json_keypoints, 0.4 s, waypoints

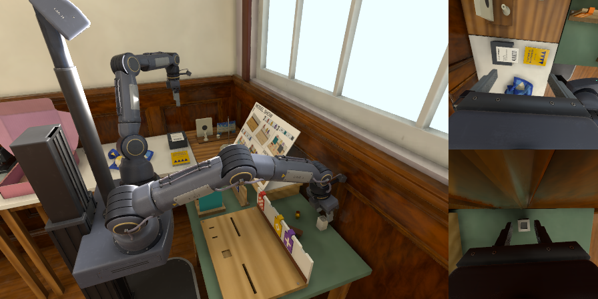R 736 -250 58, 34 3 -94, 8 -100 0, 46. L 312 559 323, 0 0 -100, 0 -100 0, 110. Base. Camera 190 -758 719, 25 83 -49, 95 -31 -3
{"right": {"points": [695.4, -252.6, 170.6, 733.4, -216.6, 57.7, 738.4, -282.5, 57.7]}, "left": {"points": [312.3, 559.3, 442.6, 312.1, 494.1, 322.7, 312.1, 624.1, 322.6]}, "base": [0.0, 0.0, 0.000]}

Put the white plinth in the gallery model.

{"right": {"points": [694.4, -252.8, 149.4, 732.3, -216.8, 36.4, 737.4, -282.7, 36.5]}, "left": {"points": [312.4, 559.2, 442.6, 312.2, 494.1, 322.6, 312.2, 624.1, 322.5]}, "base": [0.0, -0.1, 0.000]}
